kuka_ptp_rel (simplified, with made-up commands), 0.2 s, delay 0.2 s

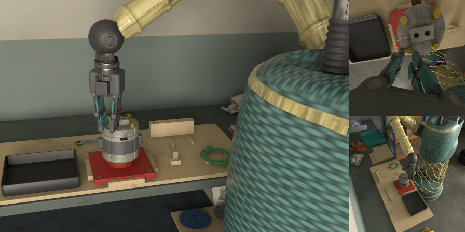R joints 138 14 49 112 132 56 122, 613 55 183, 0 1 -100, -81 -59 0, 19. Torso joints 552. Base. Camera -247 658 642, 66 -65 -38, -69 -72 3

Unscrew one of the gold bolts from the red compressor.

PTP_REL {A1 2.95, A2 -3.72, A3 -4.59, A4 -1.10, A5 7.23, A6 -2.80, A7 18.25}
SET_torso({t1 -1.0})
